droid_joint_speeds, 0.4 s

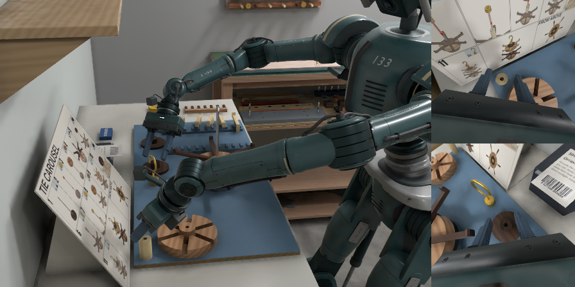R joints 69 51 -84 69 -62 45 -56, 610 -265 62, 39 58 -72, 82 -57 0, 48. L joints 92 24 -118 56 -57 34 -26, 686 132 87, 43 -41 -80, -70 -72 -1, 48. Torso joints 445. Base. Camera 759 1068 756, -22 -87 -44, -97 24 1

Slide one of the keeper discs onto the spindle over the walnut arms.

[-0.02, -0.02, 0.00, -0.04, 0.00, 0.01, -0.03, 0.56, 0.00, 0.00, 0.00, 0.00, 0.00, 0.00, 0.00, 0.56, 0.000, 0.000, 0.000, 0.000]
